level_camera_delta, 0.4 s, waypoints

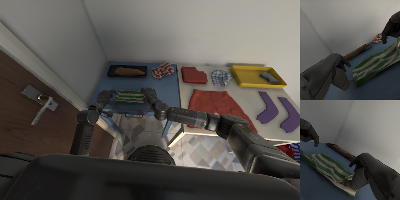R -49 551 394, -36 81 46, -19 -55 82, 27, tips 15 18 125, 15 76 126, 6 44 74, -10 40 66, -22 39 59. L -238 554 382, 21 83 52, -7 55 -84, 27, tips 15 -18 124, 15 -76 125, 6 -44 74, -10 -41 66, -21 -39 60. Base. Head 5 55. Camera 1373, 0 84 54, 100 0 0

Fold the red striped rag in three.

R506488485500500500501t500500500i500500500m500500499r500500500l501500499 L489490489500500500501t500500500i500499500m500500500l500500500 B499500500
